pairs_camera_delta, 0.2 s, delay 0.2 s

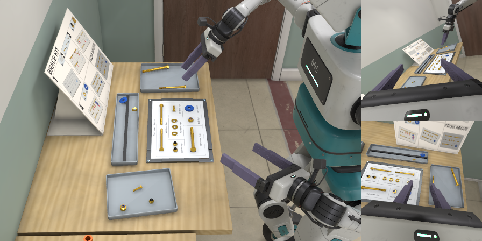R 18 -177 1540, -60 61 51, -3 -66 75, 59. L 162 88 1122, -68 -44 59, 70 -15 69, 128. Camera 1017, 2 -75 -66

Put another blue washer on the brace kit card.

R: position x=-20 y=-36 z=+21 rotation rx=+0.1 ry=+0.1 rz=+0.1 | L: position x=+0 y=+0 z=+0
